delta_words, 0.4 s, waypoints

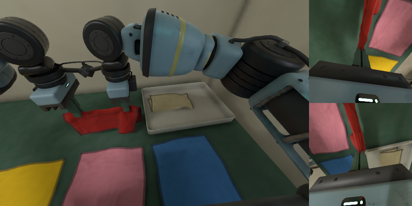R -98 267 247, -2 100 0, -17 -1 99, 2. L -251 266 221, 0 100 0, 18 0 -98, 2. Base. Head -5 45. Camera 442, 0 71 71, 100 0 0

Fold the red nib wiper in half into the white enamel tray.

R left 9 down 5 near 6 tipaway 0 close 2 L left 10 down 4 near 6 tipaway 0 close 2 B500500500
